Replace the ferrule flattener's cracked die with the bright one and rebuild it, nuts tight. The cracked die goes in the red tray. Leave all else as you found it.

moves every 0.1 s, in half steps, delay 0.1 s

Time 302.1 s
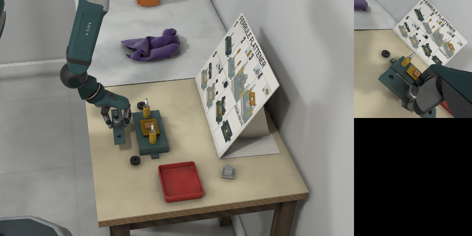C540 R452774559500600500598500519016t516526624i515568625m507545563e444634554

R494526497
R500512500
hold
hold
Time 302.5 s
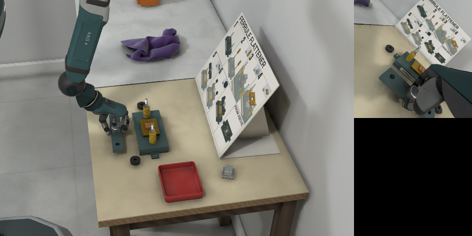C540 R451780559500600500598500519016t515526624i515568625m507545563e444641554

Rt503532488i506470488
R500504500t501516496i503485496
Rt500499500i500501500
Rt500498500i500502500
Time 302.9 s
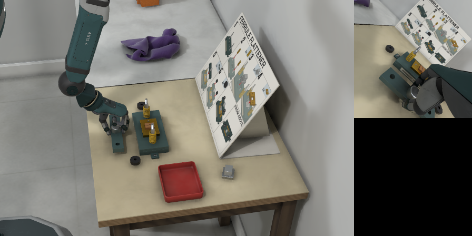C540 R451780559500600500598500519016t515526624i515569625m507545563e444641554

Rt500496500i500504500
Rt500487499i500511500m500499503
R500498500500498500500t500481499i500518500m500499507
Rt500487500i500511500m500498507
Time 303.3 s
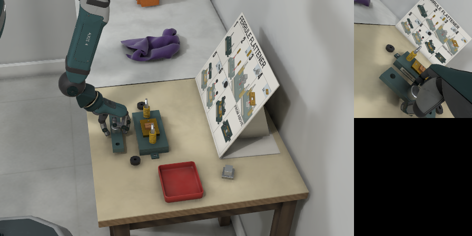C540 R451780559500600500598500519029t515517624i514578625m507544565e444642554

R500496500t500495500i501504500m500500506
R499482499500500500500m500500505
R500466500
R503454500
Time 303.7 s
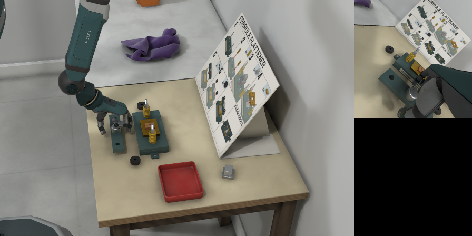C540 R451777559500600500598500519042t515508624i515586625m507543573e444640554

R511452503
R531458505
R551468510
R568484512
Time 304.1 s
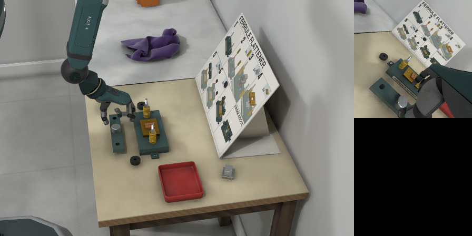C540 R455768560500600500598500519042t515508624i515585625m507543574e443630553

R575500514
R577518515
R570530514
R551538510
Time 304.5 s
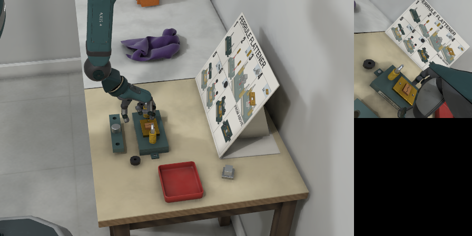C540 R471770563500600500598500519042t515508624i515585625m507543574e443628553

R528540505
R513534501
R503526500
R500516500
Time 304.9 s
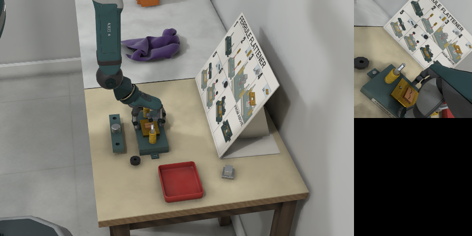C540 R477777564500600500598500519042t515508624i515585625m507543574e444636553

hold
Rt500500501
hold
Rt500506500i500494500
